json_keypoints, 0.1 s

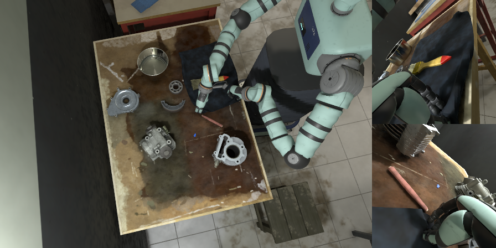R 516 163 13, 0 0 -100, 53 85 0, 10, tips 12 32 105, 18 59 105, 4 49 105. L 353 118 13, 1 0 -100, -81 59 -1, 12, tips 12 -15 105, 18 -39 104, 4 -40 105. Base. Camera 633 538 1145, -3 -26 -97, -100 10 1
{"right": {"points": [516.1, 163.0, 132.5, 508.3, 150.2, 12.5, 524.0, 175.6, 12.5], "thumb": [12.5, 31.9, 104.7], "index": [17.8, 59.3, 105.3], "middle": [3.6, 49.4, 105.2]}, "left": {"points": [351.5, 117.2, 132.8, 340.2, 127.0, 12.7, 365.8, 108.2, 13.0], "thumb": [11.8, -14.8, 104.6], "index": [17.6, -38.6, 104.2], "middle": [3.6, -39.7, 105.0]}, "base": [0.0, 0.0, 0.000]}

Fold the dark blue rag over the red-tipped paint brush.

{"right": {"points": [517.2, 162.4, 125.8, 510.0, 150.7, 6.0, 523.4, 172.2, 5.7], "thumb": [12.4, 36.3, 104.6], "index": [18.1, 59.7, 105.6], "middle": [2.9, 49.0, 105.4]}, "left": {"points": [352.2, 118.2, 129.4, 346.1, 123.8, 9.3, 362.3, 112.0, 9.6], "thumb": [15.8, -46.8, 94.6], "index": [15.6, -23.6, 96.2], "middle": [4.6, -31.7, 100.0]}, "base": [0.0, -0.1, 0.000]}
